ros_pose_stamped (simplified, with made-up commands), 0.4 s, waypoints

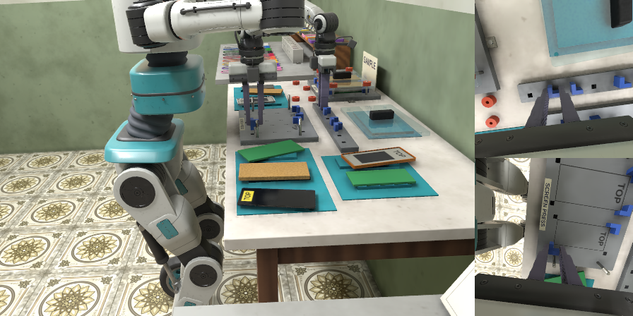R 281 -76 55, 1 1 -100, 100 1 1, 23. L 517 129 31, 0 -1 -100, 1 -100 1, 23. Base. Camera 247 -1225 437, -2 92 -40, 100 0 -5
right_pose: {position: {x: 0.2809, y: -0.0761, z: 0.0548}, orientation: {x: -0.702, y: -0.712, z: -0.005, w: 0.001}}
right_gripper: {position: 0.0235}
left_pose: {position: {x: 0.5166, y: 0.1291, z: 0.0306}, orientation: {x: 1.000, y: 0.006, z: 0.000, w: 0.003}}
left_gripper: {position: 0.0235}
base: {forward: 0.0000, left: 0.0000, turn_left: 0.000}

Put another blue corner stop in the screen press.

right_pose: {position: {x: 0.2807, y: -0.0762, z: 0.0517}, orientation: {x: -0.702, y: -0.712, z: -0.001, w: -0.001}}
right_gripper: {position: 0.0176}
left_pose: {position: {x: 0.5167, y: 0.1292, z: 0.0298}, orientation: {x: 1.000, y: 0.006, z: 0.000, w: 0.003}}
left_gripper: {position: 0.0176}
base: {forward: 0.0001, left: -0.0001, turn_left: 0.000}
